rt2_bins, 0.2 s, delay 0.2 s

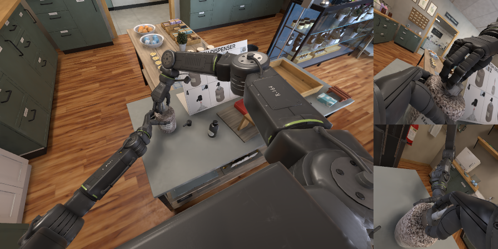R 560 -122 1003, 0 0 -100, -44 90 0, 35, tips 12 16 104, 21 64 105, 5 64 105, -8 33 54, -18 33 48. L 560 -108 958, 20 -95 -26, -98 -20 0, 81, tips 13 13 102, 18 -89 104, 3 -87 105, -10 -85 103, -23 -83 88. Base. Head -25 54. Camera 120 -31 1482, 53 -25 -81, -42 -91 0

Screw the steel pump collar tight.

0 128 127 128 127 128 50 193 129 133 124 127 125 127 128 125 126 128 128 127 128 128 127 128 128 128 128 128 128 22 128 128 128 128 128 128 128 128 128 128 128 128 128 128 128 128 128 128 128 128
